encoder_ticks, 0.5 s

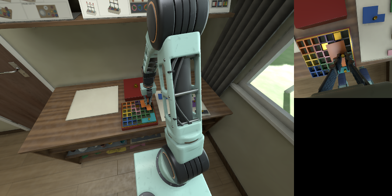R joints -10 26 -6 119 5 34 -2, 446 32 134, 1 0 -100, 5 -100 0, 14. Torso joints 382. Base. Camera -4 121 734, 63 -12 -77, -18 -98 0
1934,2348,1976,3407,2102,2436,2021,14,382,0,0,2048

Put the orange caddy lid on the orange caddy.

1941,2409,2111,3293,1995,2486,1710,0,382,0,0,2048
